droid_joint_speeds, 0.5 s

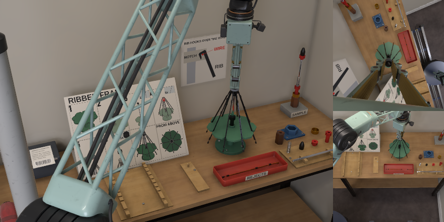R joints -43 52 64 0 63 -108, 748 670 292, 0 0 -100, -49 -87 0, 23. Torso joints 162. Camera 8 -562 1036, 31 80 -52, 93 -37 -1

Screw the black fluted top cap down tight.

[0.00, -0.01, 0.02, 0.00, -0.02, 1.06, 1.00, 0.000]
